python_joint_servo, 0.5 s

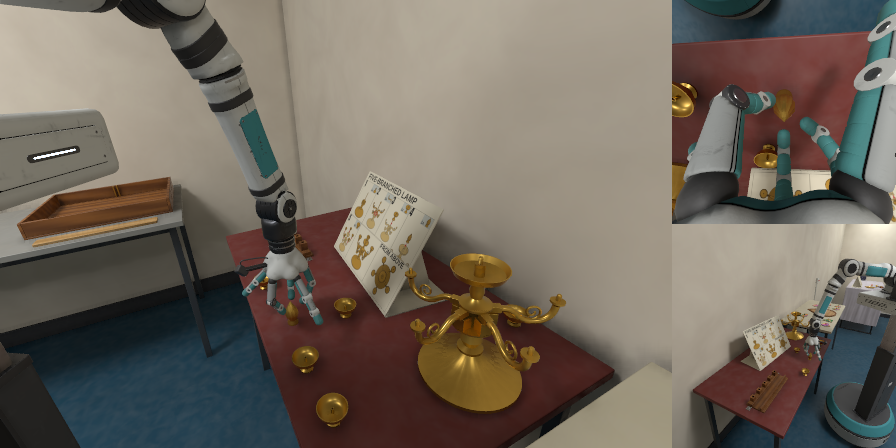R joints -66 77 85 1 18 0, 268 473 63, 0 0 -100, 41 91 0, 44, tips 0 -30 147, 113 -37 129, 17 24 146, -18 24 147, -113 -36 130. Torso joints 898. Base. Camera 501 -153 544, -15 91 -40, 99 14 -7
arm.servo_j([-1.155, 1.338, 1.490, 0.009, 0.314, -0.004])
arm.gripper.move(0.044)
arm.move_thumb(0.000, -0.030, 0.147)
arm.move_index(0.113, -0.037, 0.129)
arm.move_middle(0.017, 0.024, 0.146)
arm.move_ring(-0.018, 0.024, 0.147)
arm.move_little(-0.113, -0.036, 0.130)
torso.move(0.898)
base.move(0.000, 0.000, 0.000)

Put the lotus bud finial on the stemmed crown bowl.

arm.servo_j([-1.155, 1.416, 1.423, 0.005, 0.296, 0.001])
arm.gripper.move(0.043)
arm.move_index(0.112, -0.037, 0.129)
arm.move_ring(-0.018, 0.024, 0.146)
arm.move_little(-0.112, -0.036, 0.130)
